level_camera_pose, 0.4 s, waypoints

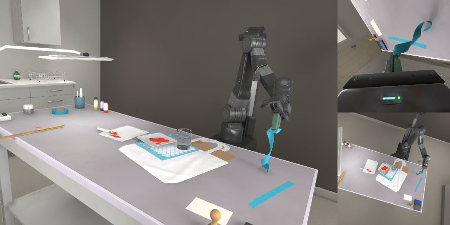R 448 245 879, -34 68 -65, 65 67 35, 2. Camera 450, 2 23 97, 100 -7 0
R612561470466568435565567535002

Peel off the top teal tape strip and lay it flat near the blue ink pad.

R613564468466568435565567536000
